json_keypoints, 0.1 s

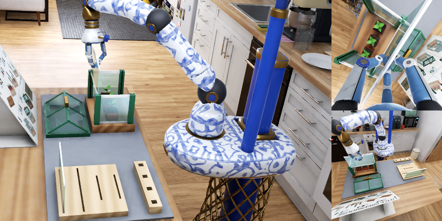R 480 -279 1129, -8 21 -97, 100 2 -8, 1, tips 0 -10 147, 7 5 146, -5 5 146. Base. Camera 709 1489 1873, -27 -85 -46, -96 24 12
{"arm": {"points": [490.3, -304.1, 1245.6, 469.6, -278.9, 1129.6, 490.9, -278.5, 1127.9], "thumb": [0.0, -10.4, 147.1], "index": [6.8, 4.9, 145.8], "middle": [-5.4, 5.0, 145.7]}, "base": [0.0, 0.0, 0.000]}

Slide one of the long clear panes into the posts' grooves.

{"arm": {"points": [490.4, -304.2, 1218.9, 470.3, -278.9, 1102.9, 490.3, -278.5, 1101.3], "thumb": [0.0, -0.4, 142.3], "index": [-1.1, -1.4, 140.6], "middle": [3.3, -1.7, 140.0]}, "base": [0.0, 0.1, 0.000]}
